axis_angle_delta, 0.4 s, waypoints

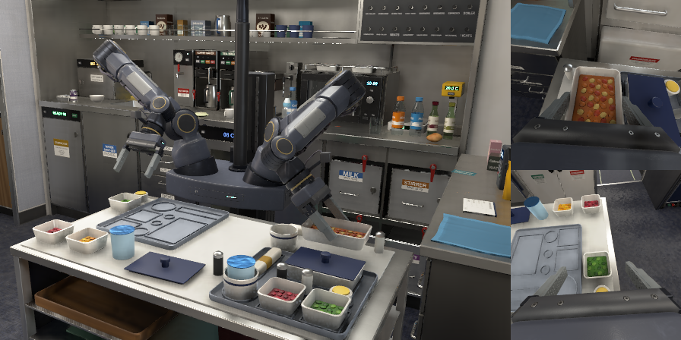R 426 -149 116, 66 -6 -74, -9 -100 0, 110. L 517 492 80, 5 70 -71, 100 -6 0, 95. Base. Camera 1530 688 491, -90 -36 -26, -38 93 2

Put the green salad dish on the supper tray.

right position: 0.0 -0.1 -0.1; rotation: -0.11 -0.62 0.78 0.9
left position: 0.7 -6.2 3.5; rotation: -0.01 -0.01 -1.00 13.2; gripper: 8.7
base: 0.0 0.0 0.0
